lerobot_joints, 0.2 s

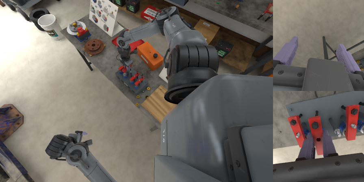R joints -3 72 -29 78 -55 -11 29, 290 -593 185, 0 0 -100, -77 64 0, 21. L joints 18 -7 -37 86 21 -106 17, 463 -7 302, 0 0 -100, 0 -100 0, 94. Torso joints 772. Base. Head -85 68. Camera 165 -57 1020, 3 -37 -93, -100 -9 0
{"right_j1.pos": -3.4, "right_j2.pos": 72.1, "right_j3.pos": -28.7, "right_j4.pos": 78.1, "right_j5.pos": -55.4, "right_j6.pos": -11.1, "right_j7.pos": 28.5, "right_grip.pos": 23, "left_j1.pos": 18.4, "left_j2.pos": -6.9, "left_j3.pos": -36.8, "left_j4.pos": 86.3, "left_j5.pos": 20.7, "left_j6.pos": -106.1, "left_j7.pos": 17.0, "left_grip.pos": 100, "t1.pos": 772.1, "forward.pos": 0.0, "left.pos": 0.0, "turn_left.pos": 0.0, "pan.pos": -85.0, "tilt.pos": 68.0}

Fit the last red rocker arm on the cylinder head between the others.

{"right_j1.pos": -4.2, "right_j2.pos": 71.7, "right_j3.pos": -28.8, "right_j4.pos": 77.8, "right_j5.pos": -53.7, "right_j6.pos": -11.5, "right_j7.pos": 28.4, "right_grip.pos": 0, "left_j1.pos": 18.3, "left_j2.pos": -6.9, "left_j3.pos": -36.8, "left_j4.pos": 86.3, "left_j5.pos": 20.7, "left_j6.pos": -106.1, "left_j7.pos": 17.0, "left_grip.pos": 100, "t1.pos": 772.1, "forward.pos": 0.0, "left.pos": 0.0, "turn_left.pos": 0.0, "pan.pos": -85.0, "tilt.pos": 68.0}
